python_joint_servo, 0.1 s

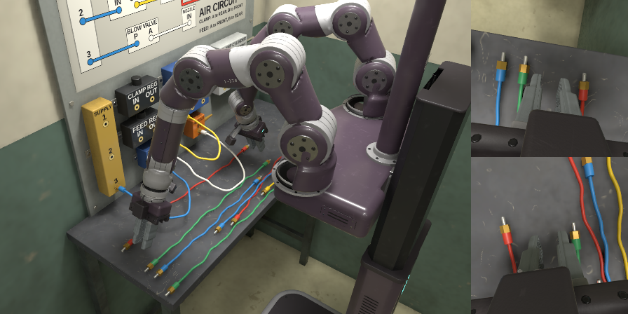R joints -19 33 58 72 -40 36 145, 385 -164 883, -6 -42 -91, -100 0 6, 22. L joints 16 29 65 71 -71 26 141, 386 379 880, -1 42 -91, 100 0 -1, 22. Torso joints 816. Base. Camera -219 857 1693, 45 -67 -59, -81 -58 3
right.servo_j([-0.338, 0.576, 1.016, 1.252, -0.699, 0.628, 2.537])
right.gripper.move(0.022)
left.servo_j([0.284, 0.503, 1.126, 1.234, -1.238, 0.445, 2.460])
left.gripper.move(0.022)
torso.move(0.816)
base.move(0.000, 0.000, 0.000)

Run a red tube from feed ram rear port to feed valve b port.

right.servo_j([-0.290, 0.651, 0.967, 1.158, -0.732, 0.648, 2.503])
left.servo_j([0.246, 0.648, 0.969, 1.183, -1.086, 0.484, 2.340])
